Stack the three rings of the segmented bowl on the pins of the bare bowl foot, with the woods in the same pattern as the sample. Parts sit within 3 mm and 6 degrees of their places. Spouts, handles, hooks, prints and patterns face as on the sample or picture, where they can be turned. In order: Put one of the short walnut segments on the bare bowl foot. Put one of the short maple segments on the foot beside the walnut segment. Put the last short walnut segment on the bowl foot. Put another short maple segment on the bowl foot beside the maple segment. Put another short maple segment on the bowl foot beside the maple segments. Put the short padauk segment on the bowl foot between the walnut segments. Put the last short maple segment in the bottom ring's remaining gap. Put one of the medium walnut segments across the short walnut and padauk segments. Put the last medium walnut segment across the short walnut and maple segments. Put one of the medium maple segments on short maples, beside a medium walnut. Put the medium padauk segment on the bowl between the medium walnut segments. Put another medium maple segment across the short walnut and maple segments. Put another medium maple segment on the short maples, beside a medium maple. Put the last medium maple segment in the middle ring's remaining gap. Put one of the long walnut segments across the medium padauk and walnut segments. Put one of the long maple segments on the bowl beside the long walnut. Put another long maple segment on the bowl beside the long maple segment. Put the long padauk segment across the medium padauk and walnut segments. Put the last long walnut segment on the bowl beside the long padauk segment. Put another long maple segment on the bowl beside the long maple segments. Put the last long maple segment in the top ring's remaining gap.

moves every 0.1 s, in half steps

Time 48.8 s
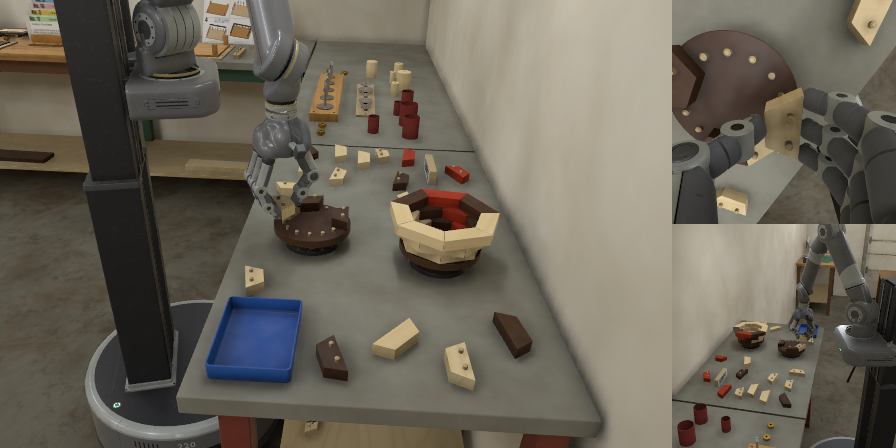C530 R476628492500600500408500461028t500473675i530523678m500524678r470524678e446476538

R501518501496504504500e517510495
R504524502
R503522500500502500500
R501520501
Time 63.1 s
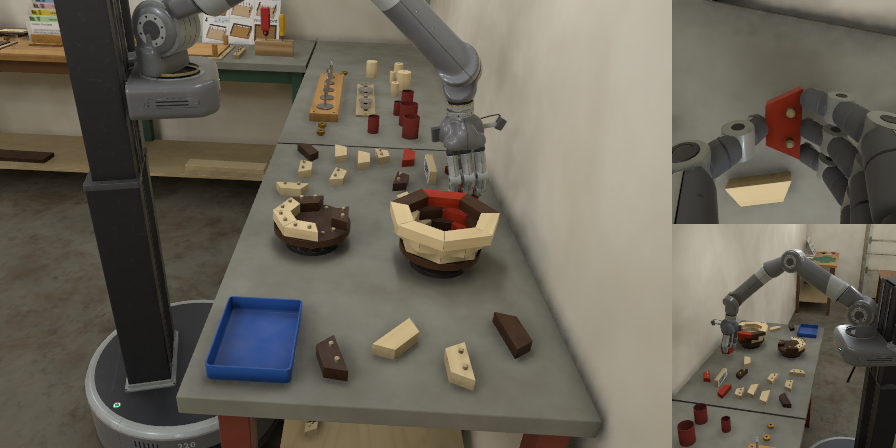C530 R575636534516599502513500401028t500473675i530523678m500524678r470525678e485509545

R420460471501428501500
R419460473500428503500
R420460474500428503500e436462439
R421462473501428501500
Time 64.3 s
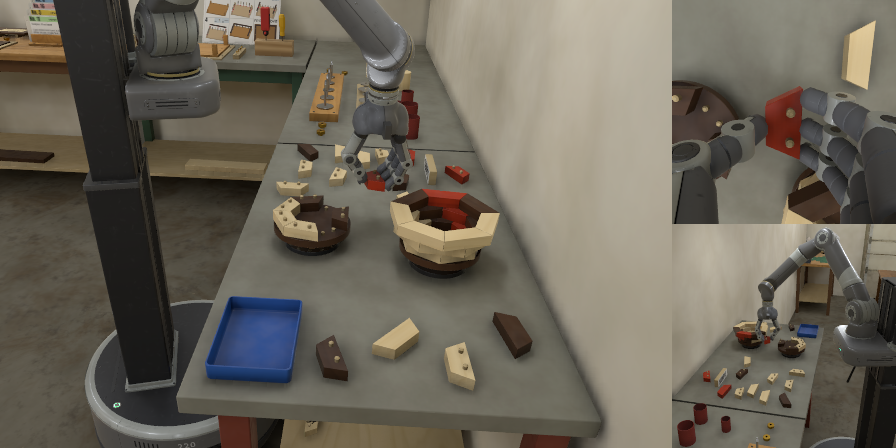C530 R521624516497599515597499523028t500473675i530523678m500524678r470525678e449491515

R423512474501430501500e462498472
R427512476500434503500e468496481
R437510480499442501500
R458508488499460501500
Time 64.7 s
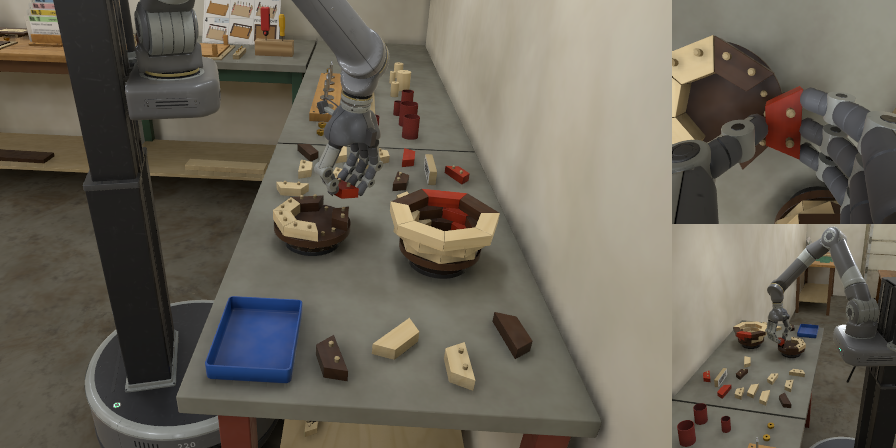C530 R505627511490599512574500568028t500473675i530523678m500524678r470525678e441490511

R476504492500478500500
R490502496501490501500
R496500498
hold
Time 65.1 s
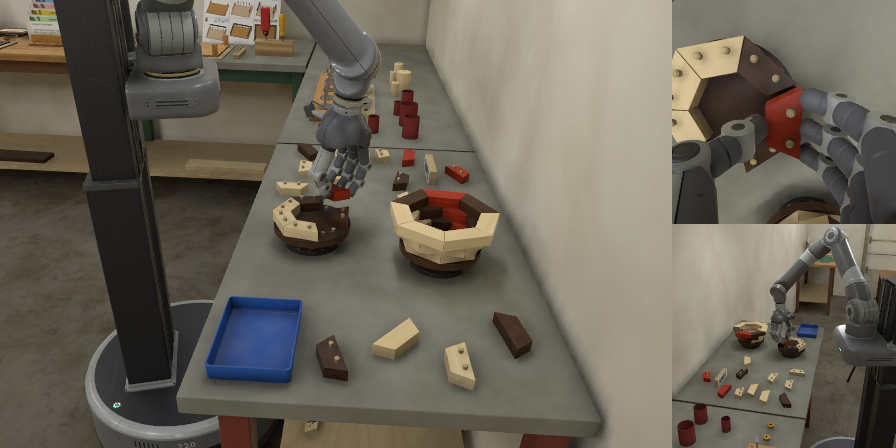C530 R502627510488599511566499575028t500473675i530523678m500524678r470525678e440490510

hold
R500508500503504497500
R497518497504506493500
R494524497504504496500
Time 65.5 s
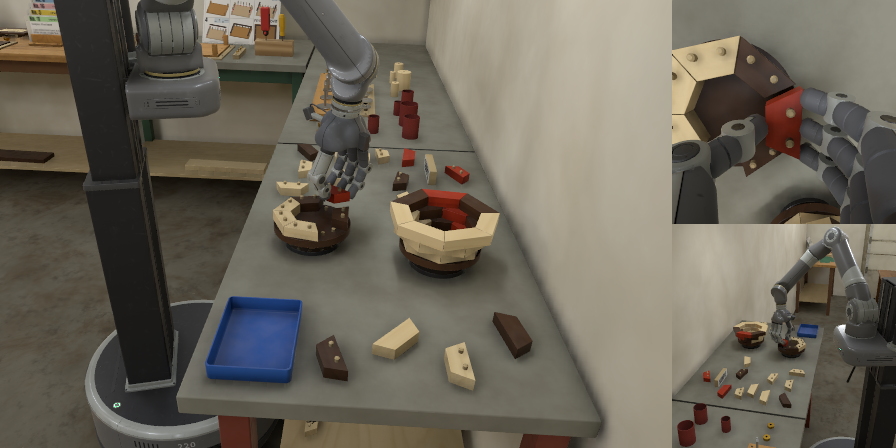C530 R502629510491599513568497574028t500473675i530523678m500524678r470525678e439490508

R496524498
R499520499
R499520499t500525490r500484494
R499522499
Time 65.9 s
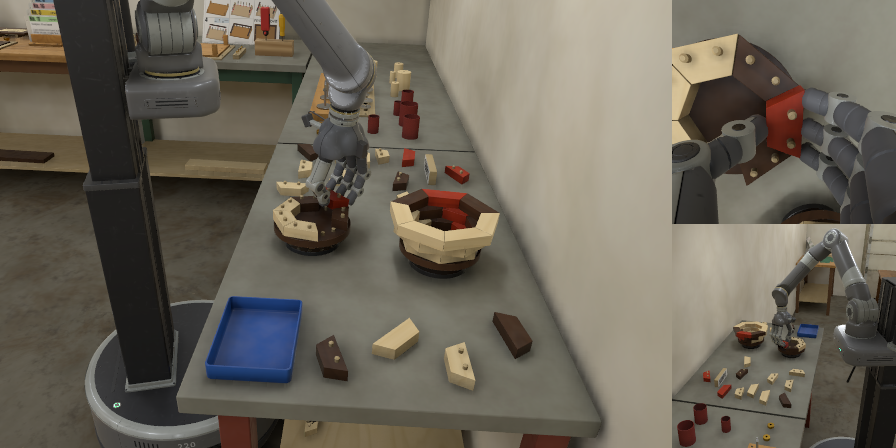C530 R501633509491599514568496573027t500474675i530524678m500525678r470526679e440493506

R497522500
R496518501
R496520501
R499518501
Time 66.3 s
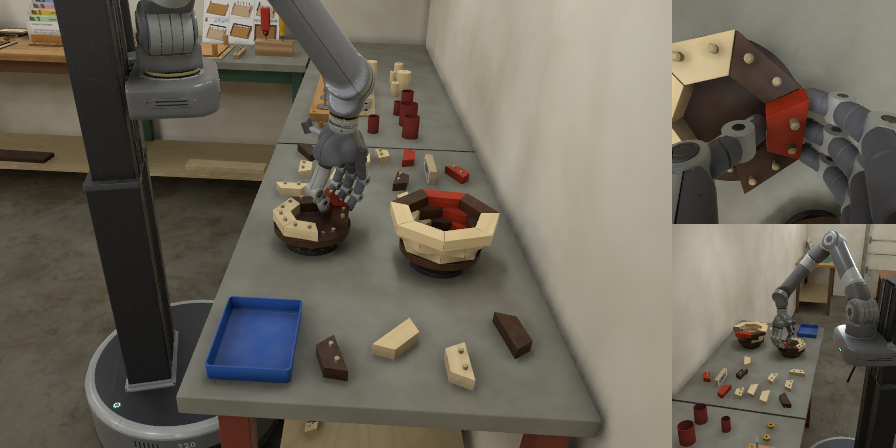C530 R501636509491599514568496573027t500474675i530524679m500525678r470525678e442494505

R497518500
Ri500481493m500484494
hold
R497504500
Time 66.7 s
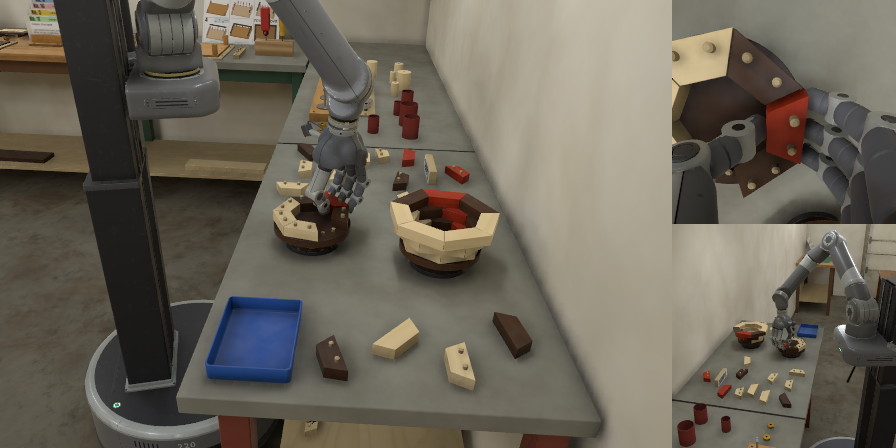C530 R501637509492599513568496573027t500474675i530525679m500525678r470525677e442495505

R497500500
R497500500
hold
hold
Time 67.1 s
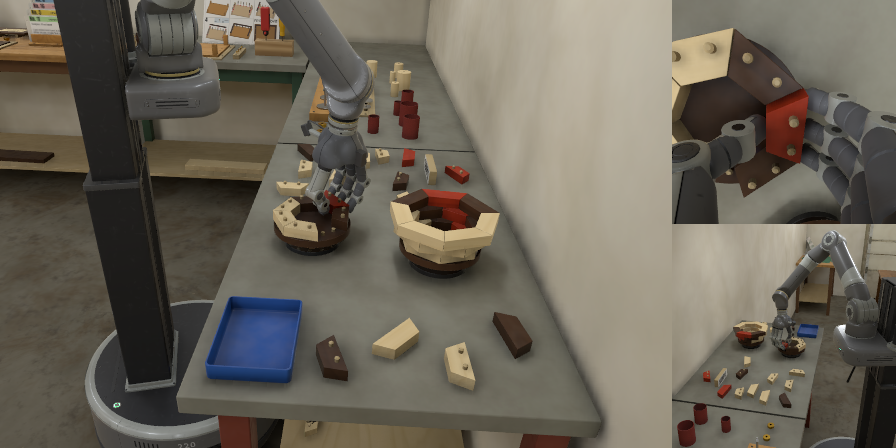C530 R501637509492599514568496573028t500474675i530525679m500525678r470525677e442495505

R496500501490498484500
R493500501482498470500
R494498503486498477500
hold
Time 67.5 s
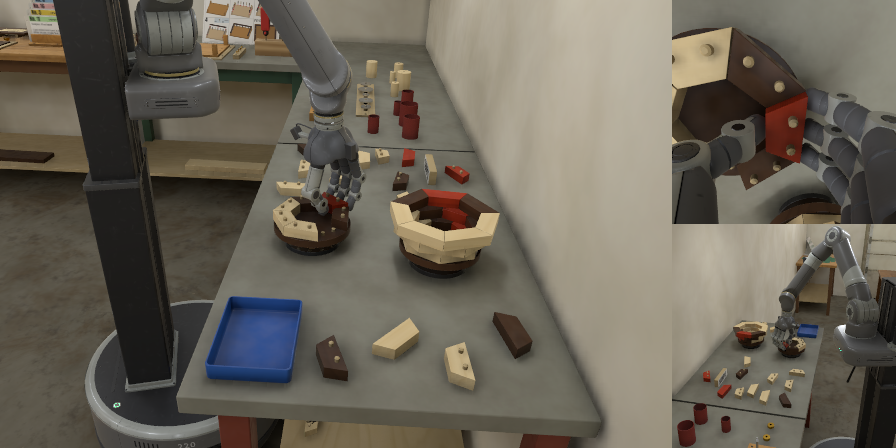C530 R501637509506600505566492575028t500474675i530524679m500525677r470525678e438489510

R501506499
R500512500
R500512500
R500518500
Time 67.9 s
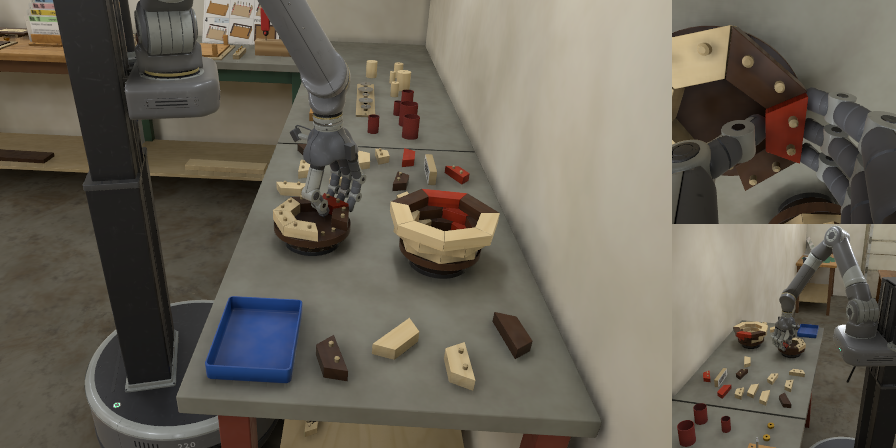C530 R501638509506600504566493575027t500474675i530524679m500525677r470525678e439489510

R500524500
R500528500t500525490i500483494m500485496r500486496
R500534500
R500538500
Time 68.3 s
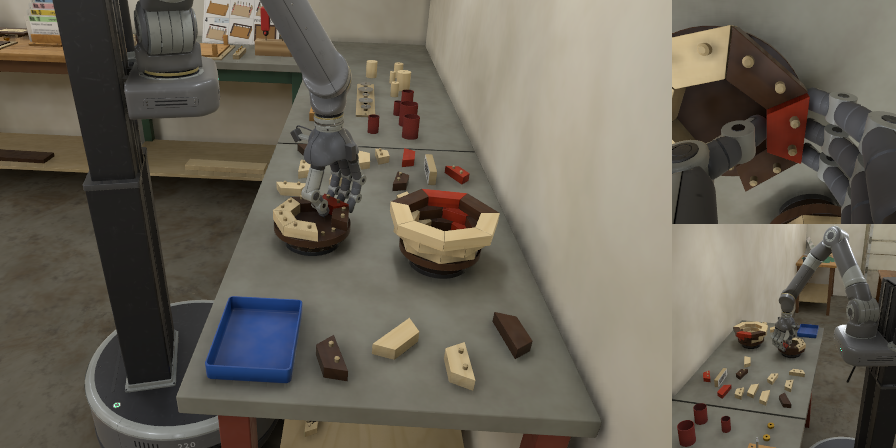C530 R501638509505600503566495575028t500475673i530525679m500526678r470526678e441489511

R500540500
R501542501
R501544501
R501542501
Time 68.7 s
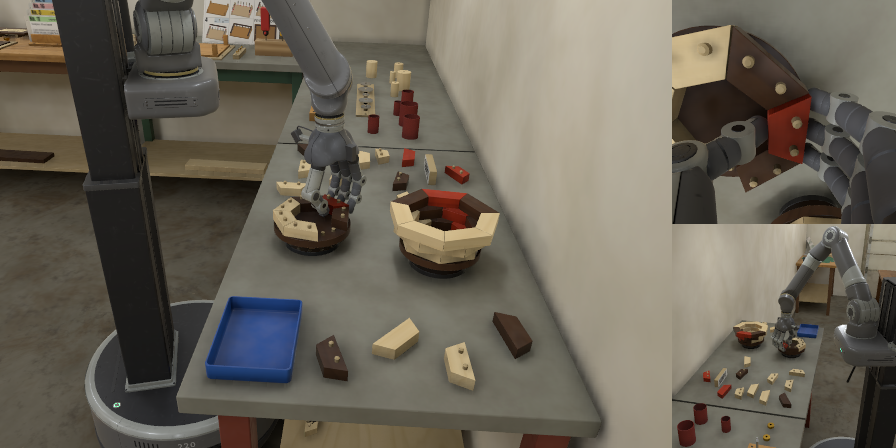C530 R501639509504600502566496575027t500475672i530526679m500526678r470527678e442489511

R501530501
R501518501
R499516501
R499516501506500494500
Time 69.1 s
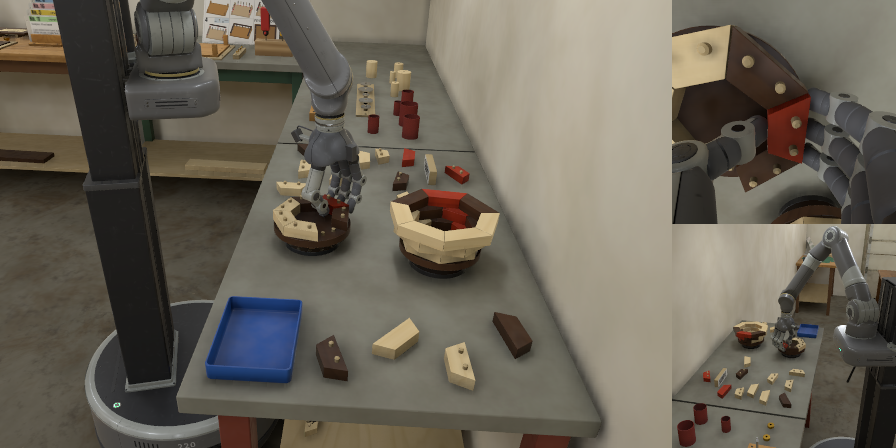C530 R501638509504600503566495575027t500475673i530526679m500526678r470526678e441489511

hold
hold
R501510501
R500502503
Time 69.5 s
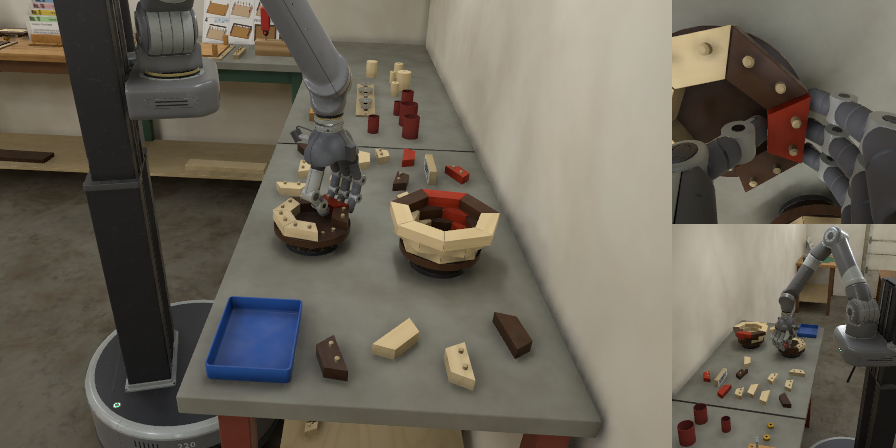C530 R501638509505600504566494575028t500475673i530526679m500526678r470526678e440489511

R500494503e482502487
R500490500e482500490
hold
R500494500
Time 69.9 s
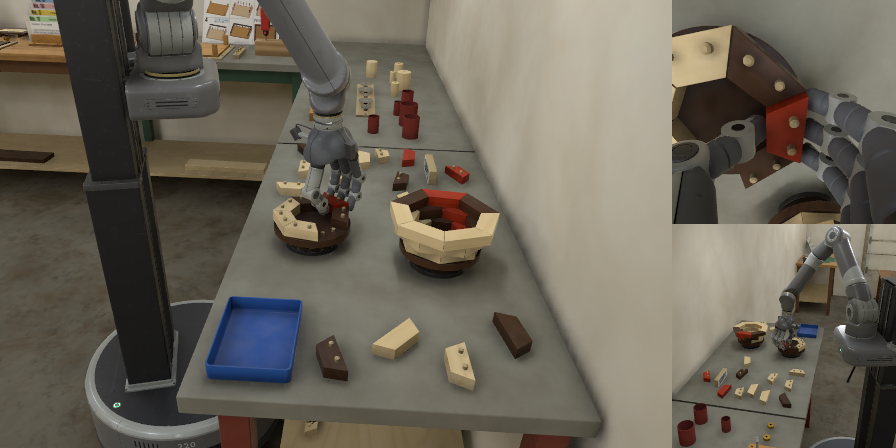C530 R501637509506600505566492575028t500474674i530525679m500525678r470525678e438489510

R500498500501500499500
R500500500
hold
R500500503499500496500t500526490i500484495
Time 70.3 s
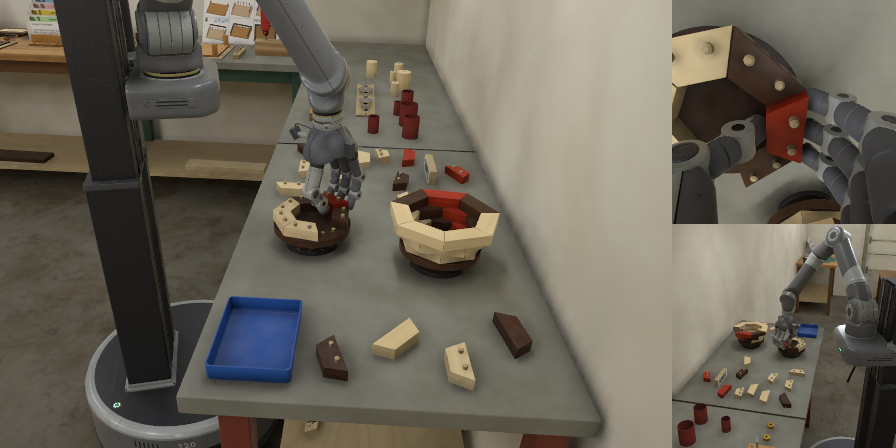C530 R501637509507600506566492575028t500474674i530525679m500525678r470525678e437489509

R500500503497502494500
R500502500
R501504499499500499500
R501508499
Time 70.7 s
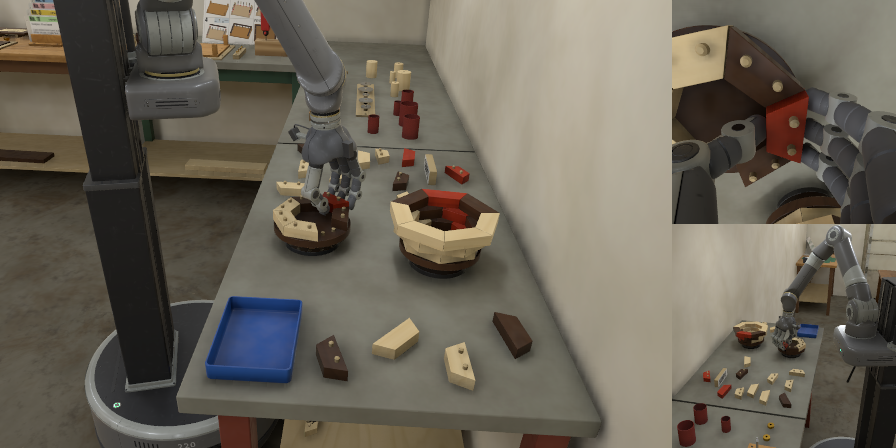C530 R501637509509599504566491574028t500474674i530525679m500525678r470525678e437488510

R500512500
R499514501
R500518500
R500524500t500525490i500482494
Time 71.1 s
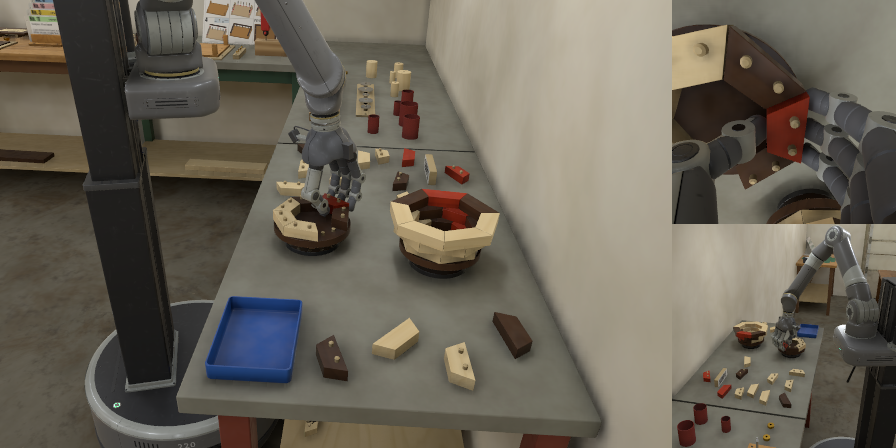C530 R501638509509600503566491574027t500475674i530525679m500525678r470526678e438488510

R500530500
R500534500
R501538501
R501540501
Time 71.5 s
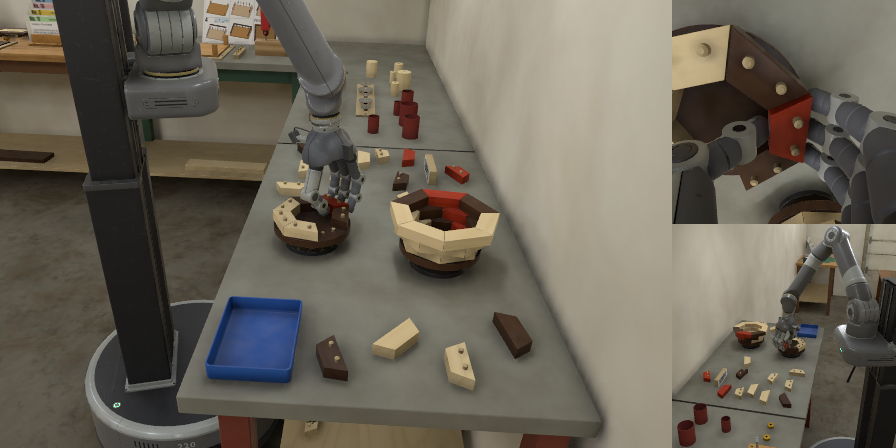C530 R501639509508600502566493575027t500477672i530526679m500527679r470527678e440488511

R501542501
R503542503
hold
R503528503
